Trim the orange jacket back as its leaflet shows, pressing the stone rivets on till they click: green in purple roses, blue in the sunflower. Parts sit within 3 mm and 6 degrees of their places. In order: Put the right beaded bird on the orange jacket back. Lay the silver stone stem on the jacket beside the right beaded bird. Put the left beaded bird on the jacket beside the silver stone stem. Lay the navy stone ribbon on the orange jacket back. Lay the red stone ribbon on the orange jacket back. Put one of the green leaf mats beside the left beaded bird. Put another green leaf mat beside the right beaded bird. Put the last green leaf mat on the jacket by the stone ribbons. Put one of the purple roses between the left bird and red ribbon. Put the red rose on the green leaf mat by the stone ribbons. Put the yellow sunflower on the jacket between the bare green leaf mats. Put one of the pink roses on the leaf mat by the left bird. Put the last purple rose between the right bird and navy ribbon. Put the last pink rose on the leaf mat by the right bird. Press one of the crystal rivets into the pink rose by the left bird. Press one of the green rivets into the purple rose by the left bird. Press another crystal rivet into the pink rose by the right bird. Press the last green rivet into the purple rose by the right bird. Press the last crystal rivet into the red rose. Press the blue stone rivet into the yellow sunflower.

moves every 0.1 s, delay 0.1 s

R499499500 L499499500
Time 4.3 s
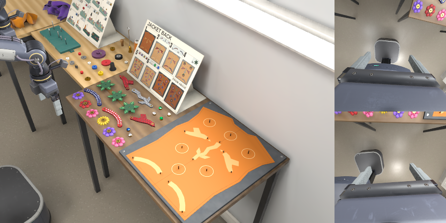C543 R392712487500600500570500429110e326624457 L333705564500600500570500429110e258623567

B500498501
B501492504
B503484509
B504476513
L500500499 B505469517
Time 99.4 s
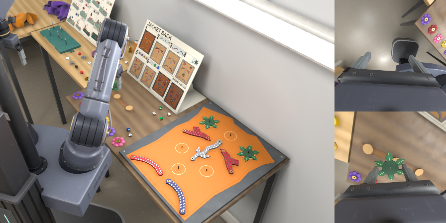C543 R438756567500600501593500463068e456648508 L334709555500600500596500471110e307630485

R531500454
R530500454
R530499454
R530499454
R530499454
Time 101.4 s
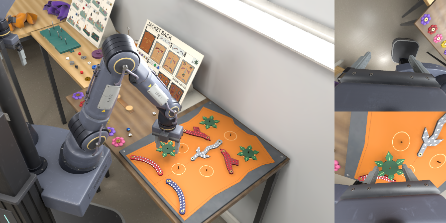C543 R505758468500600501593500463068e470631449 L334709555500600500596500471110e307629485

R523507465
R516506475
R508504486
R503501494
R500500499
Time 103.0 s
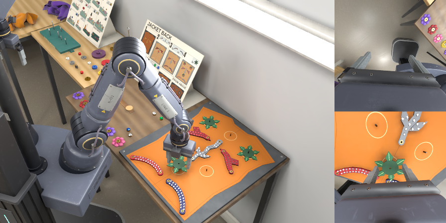C543 R512760457500600500593500463068e474634450 L334709555500600500596500471110e307629485

R500504499
R500506500
R500506500
R499506499
R499506499
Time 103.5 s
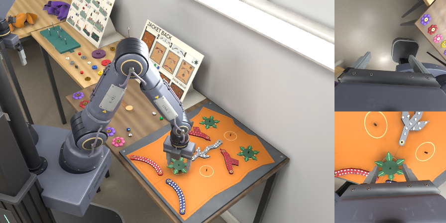C543 R512763457500600500593500463068e476635451 L334709555500600500596500471110e307629485

R499507500
R500506500
R500506499
R500505499
R500503500
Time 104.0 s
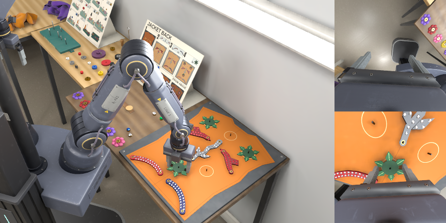C543 R512767456500600500593500463068e480637452 L334709555500600500596500471110e307629485

hold
hold
R499500499500500500512
hold
hold
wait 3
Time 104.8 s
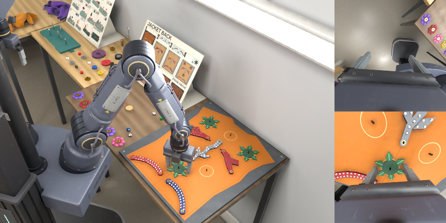C543 R512768456500600500593500463080e481637452 L334709555500600500596500471110e307629485

hold
hold
R500495500
R499489500
R496483503
R491479507500501500500
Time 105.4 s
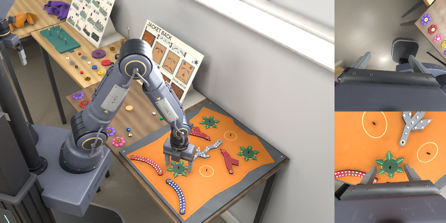C543 R512763457500600500593500463080e477635451 L334709555500600500596500471110e307629485

R482479516
R473482525500501500489
R467490532500502500500
R463496535500502500500
R461499536500502500500
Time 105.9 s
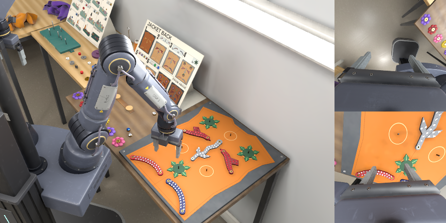C543 R499756469500600500592499461080e467630447 L334709555500600500596500471110e307629485

R462499535501502501500
R461499537501502501500
R461500537500503501500
R461500536
R461500536501502500500
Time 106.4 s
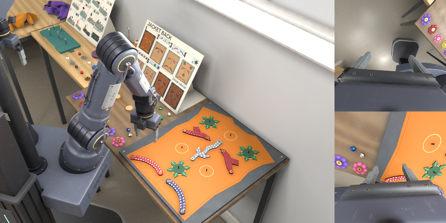C543 R476756491500600499590500457069e467630452 L334709555500600500596500471110e307629485

R463500535501502500500
R462500536500502501500
R462500536500503501500
R461500536e500506535
R462500535501502501500
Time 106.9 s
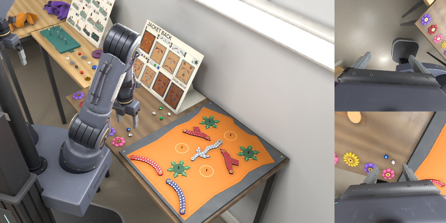C543 R455756511501600499589499454069e468632470 L334709556500600500596500471110e307629485

R463500535501502501500
R462499536501502500500
R462499536500502500500
R462500535500502501500
R462500535501502501500
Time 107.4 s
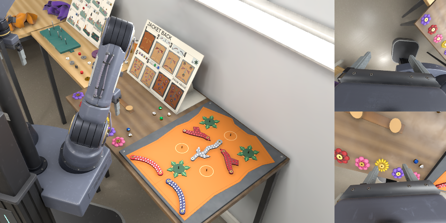C543 R434756531500600499587499451069e460637490 L334709556500600500596500471110e307629485

R463499535501502500500
R462499536501502500500
R463500535
R463500535500502500500
R463503535
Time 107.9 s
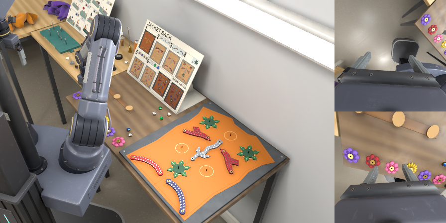C543 R413756551501600499585499447069e447644506 L334709556500600500596500471110e307629485

R462506535501502501500e476522529
R463510534501502501500e476525528
R466513532501502500500e474527526
R473514526
R481512518
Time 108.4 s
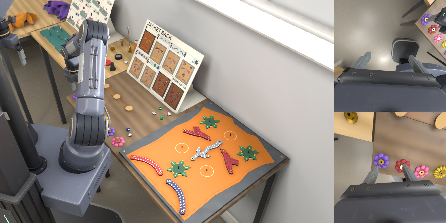C543 R394762569501600499583499444069e433657520 L334709556500600500596500471110e307629485

R490507510
R496503504
hold
hold
hold
R501500499
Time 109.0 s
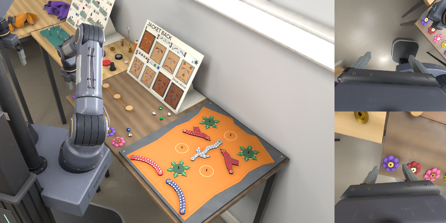C543 R391764572500600500583500444069e431661522 L334709556500600500596500471110e307629485

hold
R502504499500501500500
R502508499
R502510499
R501510499
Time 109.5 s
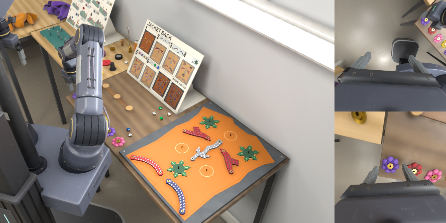C543 R391768572500600500583500444069e430662523 L334709556500600500596500471110e307629485

R501508499
R500505499
hold
hold
R501499499500500501460
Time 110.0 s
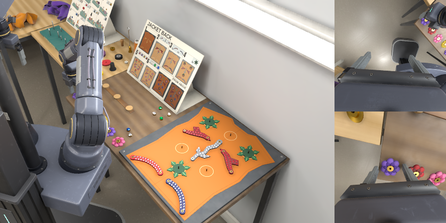C543 R391770572500600500583500444069e430663524 L334709556500600500596500471110e307629485

R501499499500500501460
R501499499500500500460
hold
hold
R500499499500500500460
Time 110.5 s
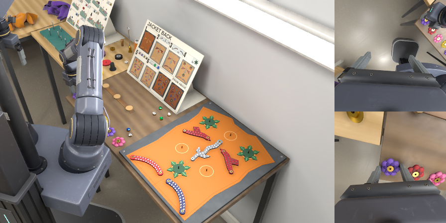C543 R391770572500600500583500444055e430663524 L334709556500600500596500471110e307629485

R500499499500500500490
R500499499500500500490
R501500499500500500490
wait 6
R502499498
hold
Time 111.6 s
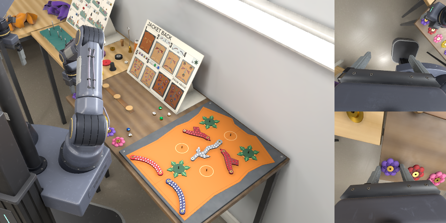C543 R391770572500600500583500444054e430664524 L334709556500600500596500471110e307629485

hold
hold
R500493499
R501486498
R504478496
R509474493
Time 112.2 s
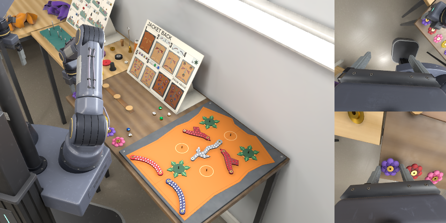C543 R392768572500600500583500444054e431662523 L334709556500600500596500471110e307629485

R520474485
R531479478
R538488473
R541495470500500500500
R542498469
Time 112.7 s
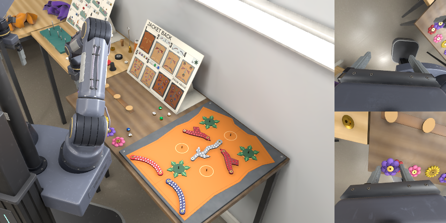C543 R406756562500600500583500444054e444647511 L334709555500600500596500471110e307629485

R543499469e530487477
R542500469
R542500470
R542499469
R542499469
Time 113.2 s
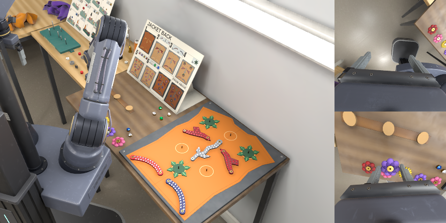C543 R430756545500600500583500444054e459640497 L334709556500600500596500471110e307629485

R542499469
R542500469
R542500469
R542500470
R541499470
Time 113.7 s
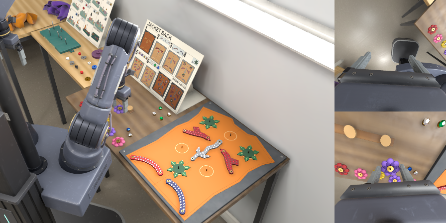C543 R451756530500600500583501444054e467637483 L334709555500600500596500471110e307629485

R541499470
R542500469
R542500469
R542499469
R541499469
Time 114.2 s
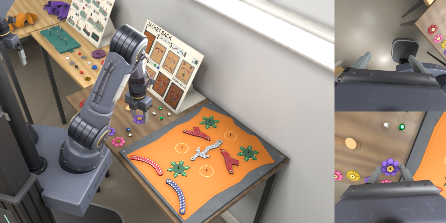C543 R476756512499600500583501444054e473634465 L334709555500600500596500471110e307629485

R542500469
R542500470
R542501470
R542503469
R540506470
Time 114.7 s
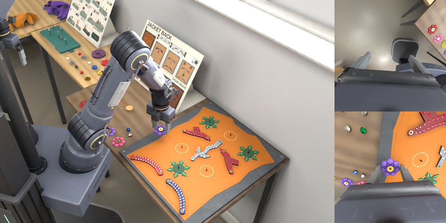C543 R499757496499600500583501444054e476634457 L334709555500600500596500471110e307629485

R538507472
R532507477
R522506483
R512504490
R505502496
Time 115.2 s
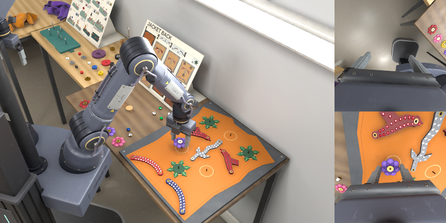C543 R516761484499600500583501444054e481638456 L334709555500600500596500471110e307629485

hold
hold
hold
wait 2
R498499500
hold
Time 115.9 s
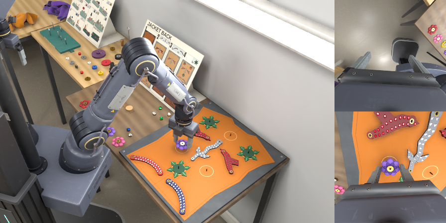C543 R517761483500600500583500444054e481638456 L334709555500600500596500471110e307629485

hold
R499499499
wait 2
R500503500
R500506501500499500500
R500507500
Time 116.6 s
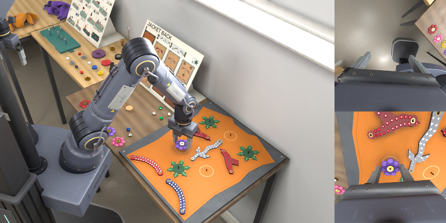C543 R516762484500600500583500444054e482638457 L334709555500600500596500471110e307629485

R500506499
R500506499
R499507499
R499507499
R500505500
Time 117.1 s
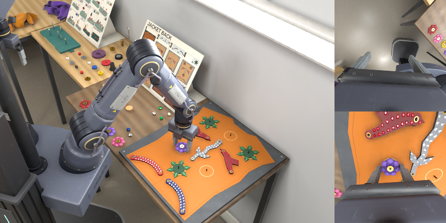C543 R517766484500600500583500445054e484640459 L334709555500600500596500471110e307629485

R500503500
hold
hold
R499501499500500500514
hold
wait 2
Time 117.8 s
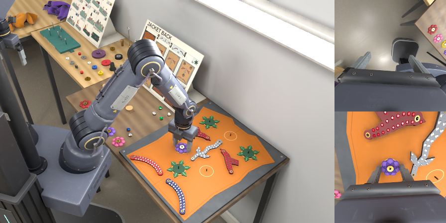C543 R517767484500600500583500445067e485641459 L334709555500600500596500471110e307629485

hold
hold
R500494500
R499489500
R496484502
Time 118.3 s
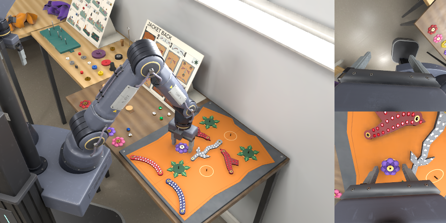C543 R517765484500600500583500445068e484640459 L334709555500600500596500471110e307629485

R490480505
R479479513
R467483520
R460490525
R456496527
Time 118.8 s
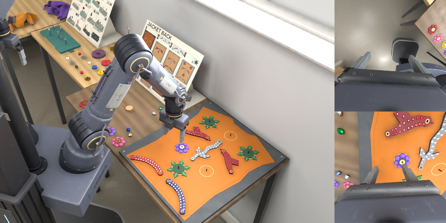C543 R506757491500600500583500444068e477635456 L334709555500600500596500471110e307629485

R454499528e496498506
R455499528
R455499527
R455500528
R455500528
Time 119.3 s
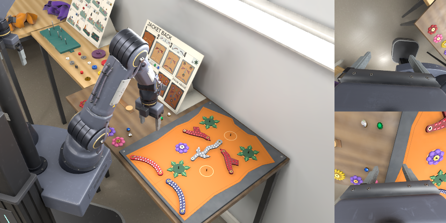C543 R481756506500600499583500445068e473634461 L334709555500600500596500471110e307629485

R454500528
R455499527
R456499527
R455500528
R454500528
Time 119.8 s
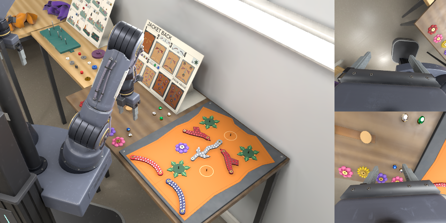C543 R453756524500600499583500445068e468635479 L334709555500600500596500471110e307629485

R455499528
R456499528
R456500527e482509530
R456500527501500500500e481510529
R456503527
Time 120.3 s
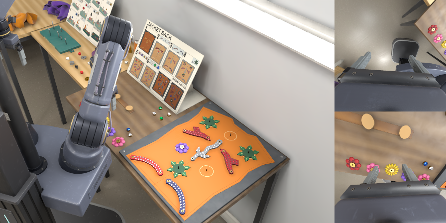C543 R429756539500600500583499444068e458640496 L334709556500600500596500471110e307629485

R455506528
R457510527
R459513525
R468513520
R476512515
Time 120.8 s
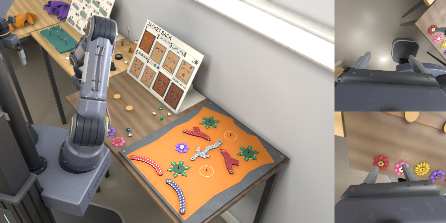C543 R407762553501600499583499444068e445647510 L334709556500600500596500471110e307629485

R487508508
R496504502
hold
hold
hold
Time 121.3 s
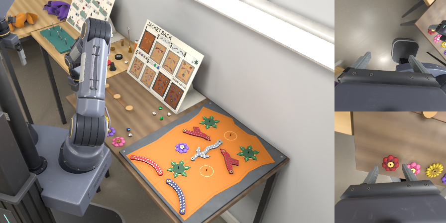C543 R402765556500600500583500444068e440651515 L334709556500600500596500471110e307629485

R500499499
hold
hold
R501499499
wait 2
R502504499
R502508499
R502511499
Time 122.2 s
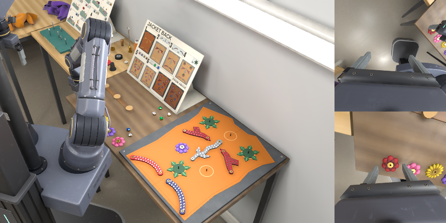C543 R403767556500600500583500444068e439652515 L334709556500600500596500471110e307629485

R502510499
R501507500
R500505499
hold
hold
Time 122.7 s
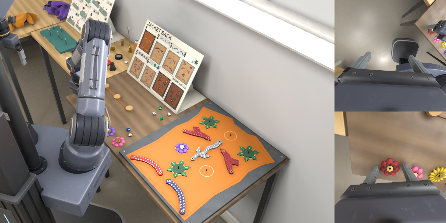C543 R403771556500600500583500444068e438654517 L334709556500600500596500471110e307629485

R500499499500500500460
R500499499500501500460
R500499499500500500460
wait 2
R501500499500500501460
R501500499500500501490
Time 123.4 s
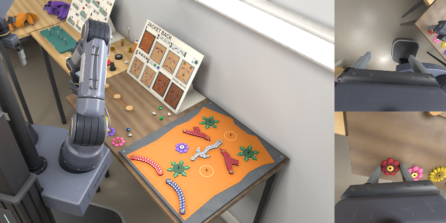C543 R403770556500600500583500444055e438654517 L334709556500600500596500471110e307629485

R501500499500500500490
R501500499500500500490
hold
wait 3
R500494499
R501486499
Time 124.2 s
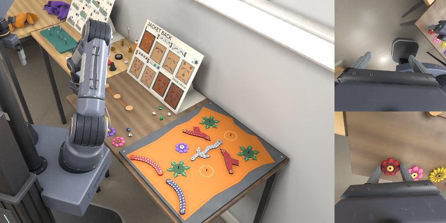C543 R403770556500600500583500444054e439653517 L334709556500600500596500471110e307629485

R503478496
R508474491
R519474482e519481478
R529478473e526479472
R536487467e526481471
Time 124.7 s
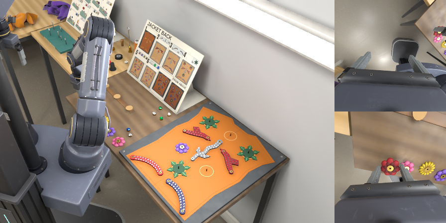C543 R409758551500600500583500444054e447644506 L334709556500600500596500471110e307629485

R539495464e524484471
R540499463e523486471
R539500463e522488470
R539500463e521489469
R540500462e520490466
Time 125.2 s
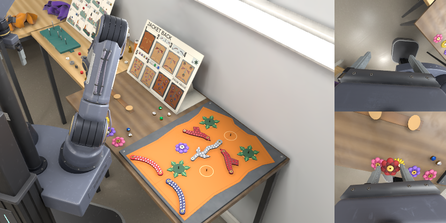C543 R430756532499600500583501444054e460636489 L334709556500600500596500471110e307629485

R539499463e517491465
R539499463e515493464
R539500464
R540500463
R539499464
